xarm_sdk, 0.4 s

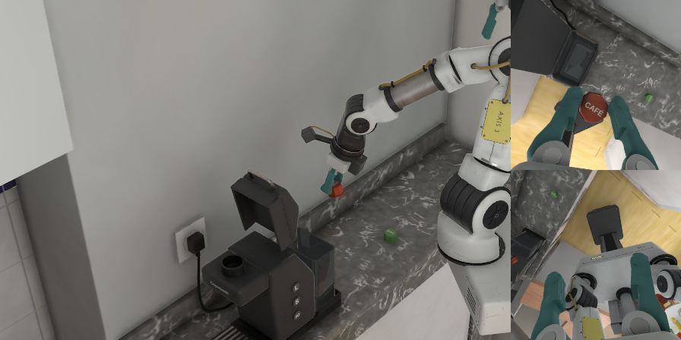R 339 44 607, 0 0 -100, 0 -100 0, 72. L 273 416 324, 21 27 -94, 79 -61 0, 29. Camera -1199 661 1353, 83 -5 -55, -9 -99 -6
right.set_servo_cartesian([338.9, 44.4, 607.2, 179.9, 0.1, -0.1])
right.set_gripper_position(850)
left.set_servo_cartesian([273.5, 416.3, 324.4, 179.9, -19.7, 52.1])
left.set_gripper_position(345)

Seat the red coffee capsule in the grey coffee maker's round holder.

right.set_servo_cartesian([339.2, 43.0, 607.2, 180.0, 0.0, -0.1])
left.set_servo_cartesian([207.4, 442.4, 400.3, 180.3, -14.4, 49.9])
left.set_gripper_position(312)
